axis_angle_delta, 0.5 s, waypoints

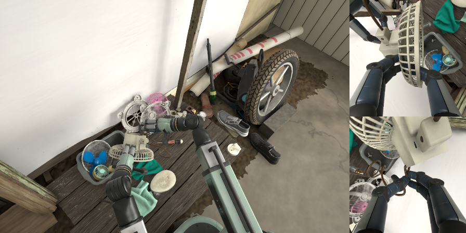R 666 -215 489, 69 50 -52, 29 46 84, 0, tips 0 -5 145, 12 7 146, -12 7 146. L 612 -88 510, 59 -51 -63, -25 62 -74, 0, tips 0 -2 140, 12 -17 148, -12 -13 146. Camera 250 83 1340, 36 -43 -82, -68 -72 8

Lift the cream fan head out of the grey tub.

right position: 0.6 -0.9 0.4; rotation: -0.21 -0.42 -0.88 0.7; thumb: 0.0 3.3 -2.5; index: 0.0 -2.7 -1.6; middle: 0.0 -2.7 -1.5
left position: -0.4 0.5 0.0; rotation: 0.73 0.44 -0.52 1.4; thumb: 0.0 -2.3 -1.7; index: 0.0 3.1 -1.6; middle: 0.0 2.2 -1.3
